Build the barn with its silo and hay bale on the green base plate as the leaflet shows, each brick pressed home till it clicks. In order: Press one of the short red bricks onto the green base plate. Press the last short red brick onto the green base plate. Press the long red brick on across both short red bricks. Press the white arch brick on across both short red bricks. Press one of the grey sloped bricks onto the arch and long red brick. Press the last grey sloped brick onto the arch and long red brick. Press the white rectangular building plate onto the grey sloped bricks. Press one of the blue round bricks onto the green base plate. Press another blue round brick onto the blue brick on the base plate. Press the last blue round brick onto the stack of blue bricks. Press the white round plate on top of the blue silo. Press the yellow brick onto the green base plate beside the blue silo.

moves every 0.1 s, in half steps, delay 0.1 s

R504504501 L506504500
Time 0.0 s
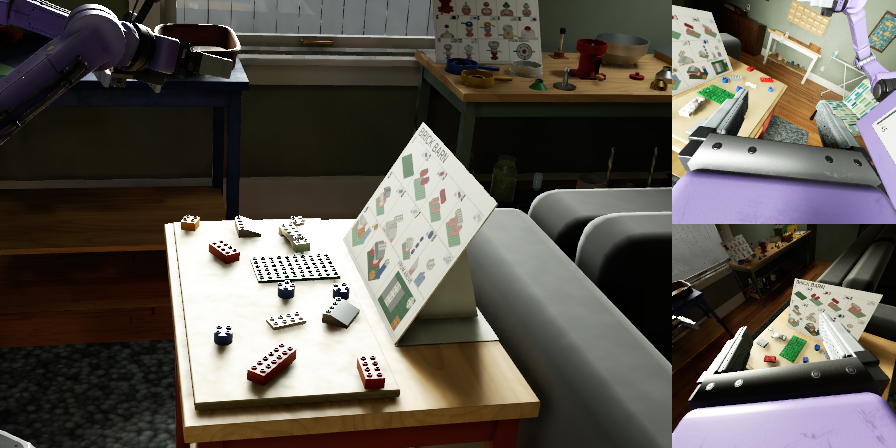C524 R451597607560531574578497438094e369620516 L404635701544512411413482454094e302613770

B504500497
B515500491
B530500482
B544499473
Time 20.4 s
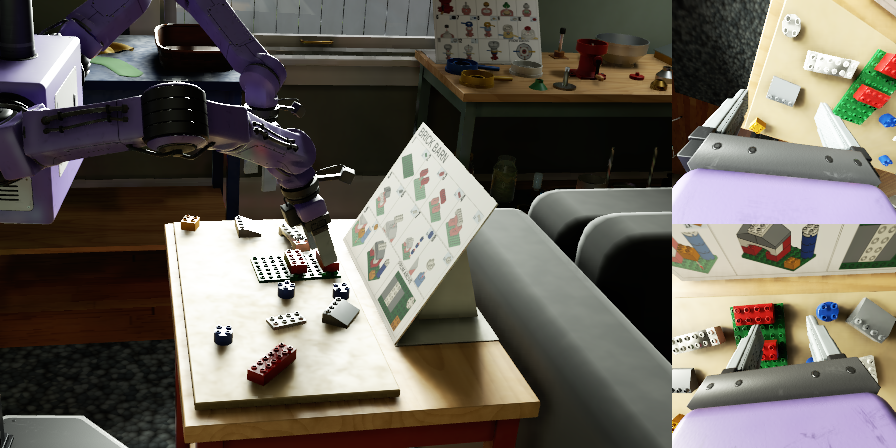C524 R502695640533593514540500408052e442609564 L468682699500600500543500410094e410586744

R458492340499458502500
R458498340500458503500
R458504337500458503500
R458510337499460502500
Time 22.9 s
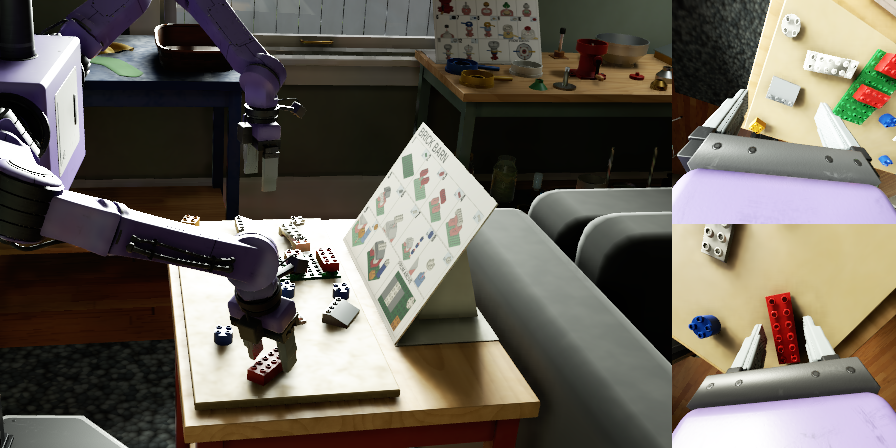C524 R485706568516594529587500451052e406622519 L468682699500600500543500410094e410586744

hold
hold
hold
R500502500
R502492501
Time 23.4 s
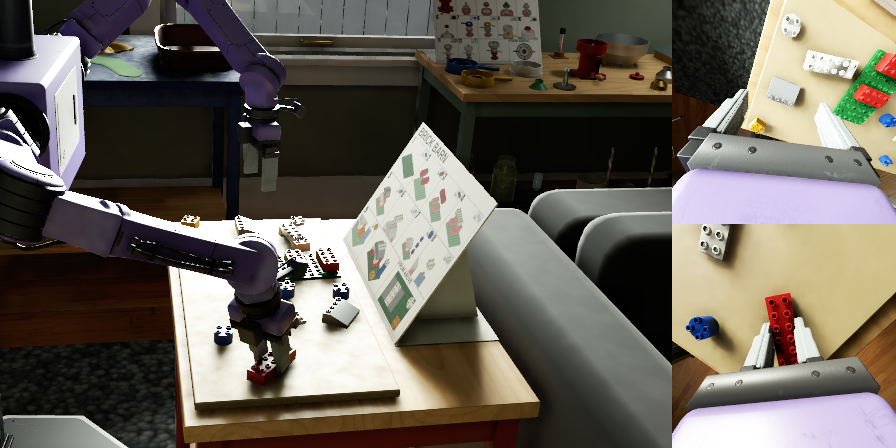C524 R484706568516594529587500451030e406622519 L468682699500600500543500410094e410586744

R502480507500502500500
R506462529500508500500
R510454559500516500500
R519454598500526500500
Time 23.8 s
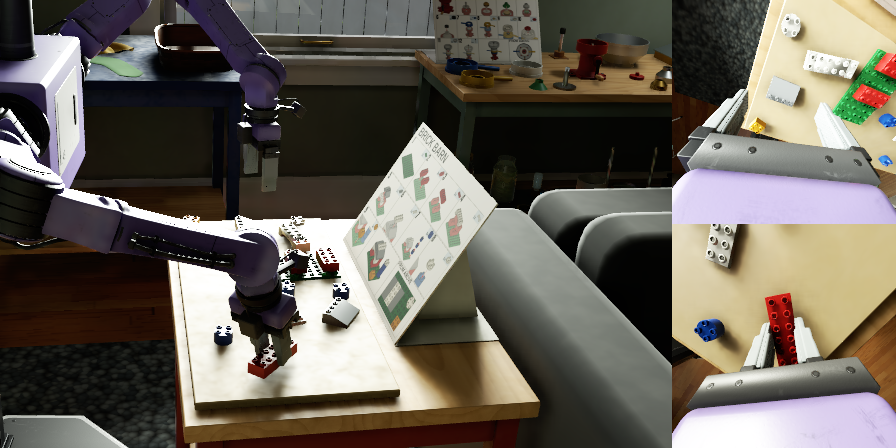C524 R485701571517594529586500448030e406621519 L468682699500600500543500410094e410586744

R523462626500534500500
R526470647500540500500
R527474655500542500500
R526476660501544498500
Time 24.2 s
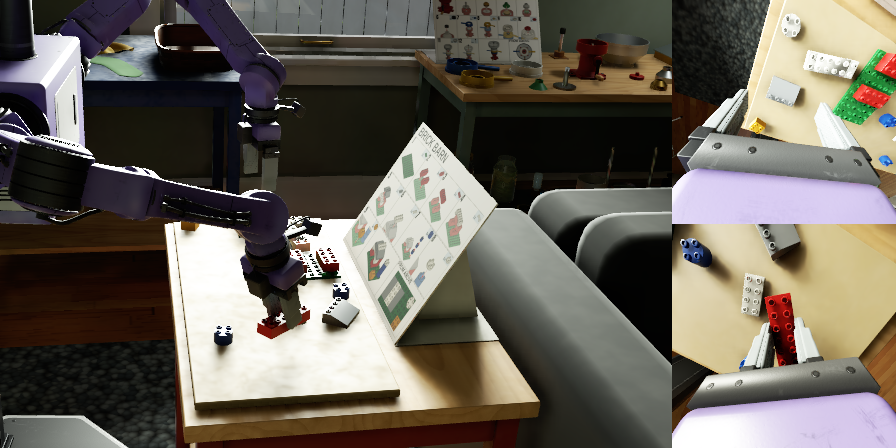C524 R489696592522595524574500432030e418613528 L468682699500600500543500410094e410586744

R526478663501544498500
R526486663501544498500
R528492664501544498500
R528498664501544498500
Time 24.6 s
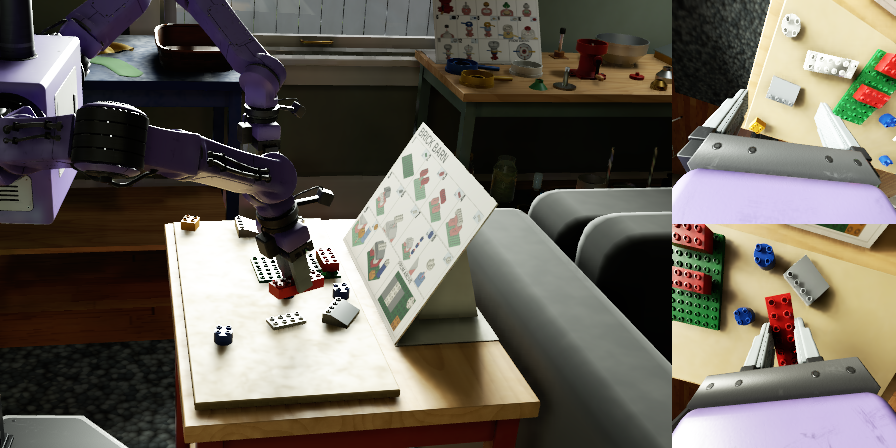C524 R493693617527594518556500417030e433607546 L468682699500600500543500410094e410586744

R527500661501544498500
R526504657501542498500
R525506648501540498500
R520516620501532498500
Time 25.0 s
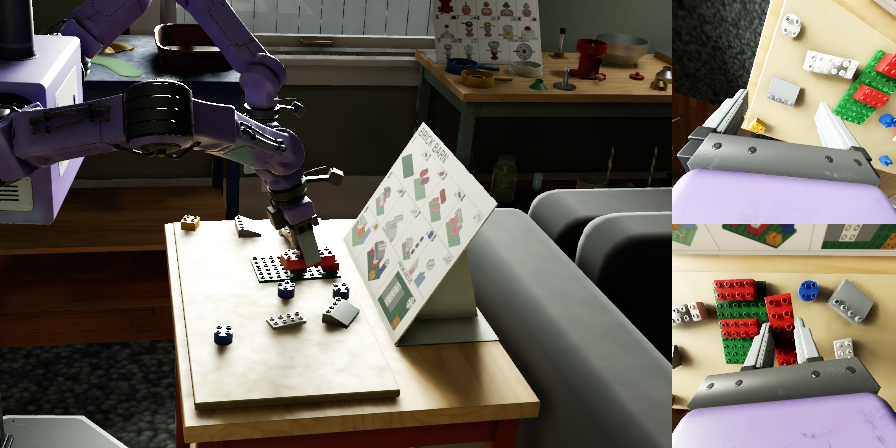C524 R497693642531594511535500406030e443607569 L468682699500600500543500410094e410586744

R515524587501524498500
R509528550 L500502500
R506526524
R502518507
